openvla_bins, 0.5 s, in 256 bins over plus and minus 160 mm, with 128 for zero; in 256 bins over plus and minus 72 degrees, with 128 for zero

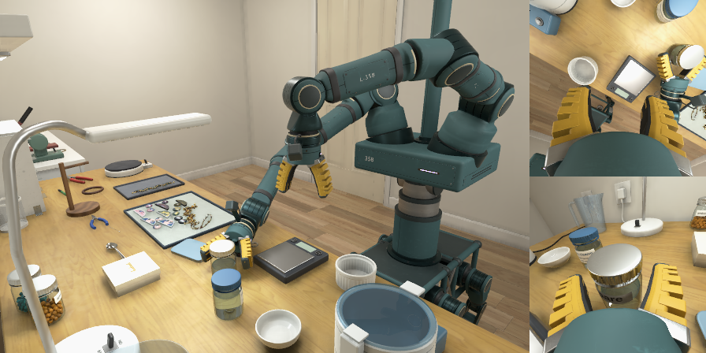R -96 196 809, -34 48 -81, -93 -7 35, 76. L 84 27 731, 4 95 32, -90 -10 43, 64. Camera 487, -5 -95 -32

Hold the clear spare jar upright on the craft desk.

128 128 128 128 128 128 105 128 128 128 128 128 128 184
